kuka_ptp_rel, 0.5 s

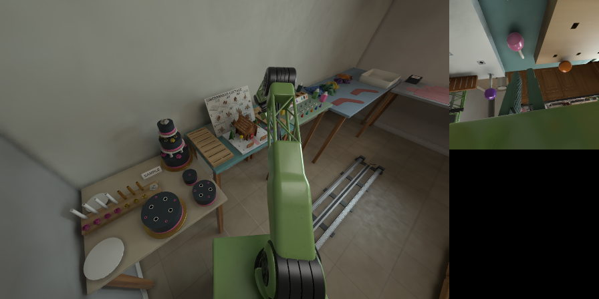R joints 9 63 68 -29 73 -41, 969 -255 900, -39 -42 -82, 73 -68 0, 13. Torso joints 710. Base. Camera 21 189 1632, 70 -5 -71, -7 -100 0

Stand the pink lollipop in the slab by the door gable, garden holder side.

PTP_REL {A1 0.01, A2 0.56, A3 -0.03, A4 -0.09, A5 -0.47, A6 0.27}
